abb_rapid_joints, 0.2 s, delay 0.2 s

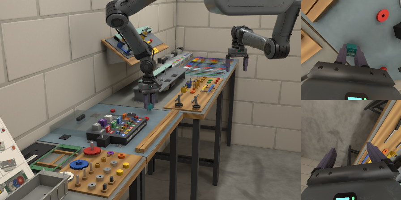R joints 13 0 -4 88 3 -101 2, 504 -219 175, 0 0 -100, 0 100 0, 94. L joints 48 50 -97 86 -47 -22 132, 362 316 38, 0 -1 -100, -23 97 -1, 27. Torso joints 680. Base. Camera -1393 677 610, 94 -20 -29, -21 -98 0
T_ROB_R: MoveAbsJ [12.5,-0.4,-4.3,88.1,2.7,-100.6,1.6], vmax, fine, tool0;
T_ROB_R: g_MoveTo 94.0;
T_ROB_L: MoveAbsJ [48.1,50.2,-96.9,86.1,-46.9,-22.0,132.0], vmax, fine, tool0;
T_ROB_L: g_MoveTo 26.7;
Set_torso [679.6];
Set_base [0.0,0.0,0.0];

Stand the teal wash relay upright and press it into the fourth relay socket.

T_ROB_R: MoveAbsJ [12.5,-0.5,-4.3,88.2,2.7,-100.7,1.7], vmax, fine, tool0;
T_ROB_L: MoveAbsJ [49.4,61.8,-96.3,97.5,-48.2,-22.4,139.2], vmax, fine, tool0;
T_ROB_L: g_MoveTo 0.2;
